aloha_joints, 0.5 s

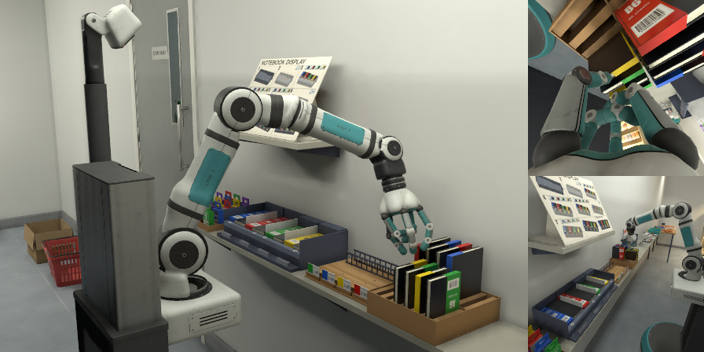R joints 17 18 95 -24 62 83, 573 -251 192, 0 -38 -93, 0 -93 38, 42, tips 0 -25 147, -15 4 117, 18 25 146, -18 25 147, 20 7 90. Torso joints 559. Base. Camera -465 -1173 637, 54 82 -19, 84 -55 -2
[0.298, 0.320, 1.656, -0.419, 1.083, 1.456, 0.26, 0.000, -0.025, 0.147, -0.015, 0.004, 0.117, 0.018, 0.025, 0.146, -0.018, 0.025, 0.147, 0.020, 0.007, 0.090, 0.559, 0.000, 0.000, 0.000]

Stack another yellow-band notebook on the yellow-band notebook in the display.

[0.297, 0.345, 1.697, -0.434, 1.023, 1.488, 0.26, 0.000, -0.025, 0.147, -0.018, 0.005, 0.112, 0.018, 0.026, 0.146, -0.018, 0.025, 0.147, 0.020, 0.007, 0.094, 0.559, 0.000, 0.000, 0.000]
